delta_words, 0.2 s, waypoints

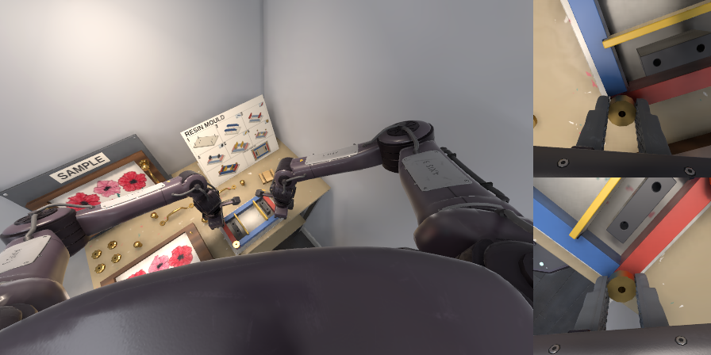R 59 733 269, 1 100 0, 13 0 99, 24. L -190 731 231, 0 100 0, 23 0 -97, 24. Base. Camera 791, 0 86 52, 100 0 0

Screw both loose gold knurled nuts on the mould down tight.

R left 1 away 2 cw 27 close 24 L right 1 down 1 cw 27 close 24 B500500500
